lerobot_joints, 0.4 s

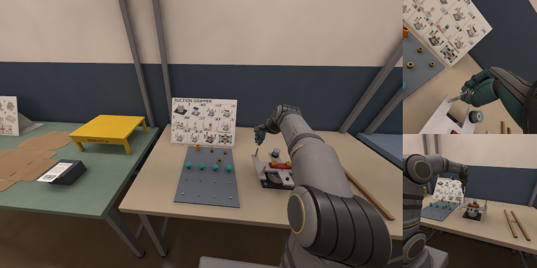R joints 4 10 -6 83 10 52 -14, 548 -47 177, -1 0 -100, 100 2 -1, 4, tips 13 29 104, 21 45 105, 5 47 105. Torso joints 400. Base. Camera 28 168 562, 82 9 -57, 11 -99 0
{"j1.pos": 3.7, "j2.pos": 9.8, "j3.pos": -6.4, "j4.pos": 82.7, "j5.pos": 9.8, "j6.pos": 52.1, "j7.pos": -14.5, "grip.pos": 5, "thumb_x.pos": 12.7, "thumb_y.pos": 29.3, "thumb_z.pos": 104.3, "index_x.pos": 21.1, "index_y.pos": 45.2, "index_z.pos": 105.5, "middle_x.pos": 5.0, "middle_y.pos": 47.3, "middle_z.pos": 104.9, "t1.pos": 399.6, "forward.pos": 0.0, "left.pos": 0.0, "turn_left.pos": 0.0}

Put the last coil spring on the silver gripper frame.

{"j1.pos": 4.4, "j2.pos": 10.5, "j3.pos": -6.6, "j4.pos": 83.5, "j5.pos": 10.7, "j6.pos": 50.3, "j7.pos": -15.9, "grip.pos": 0, "thumb_x.pos": 13.7, "thumb_y.pos": 38.3, "thumb_z.pos": 101.3, "index_x.pos": 18.1, "index_y.pos": 39.2, "index_z.pos": 103.5, "middle_x.pos": 4.5, "middle_y.pos": 41.6, "middle_z.pos": 102.2, "t1.pos": 399.6, "forward.pos": 0.0, "left.pos": -0.1, "turn_left.pos": 0.0}
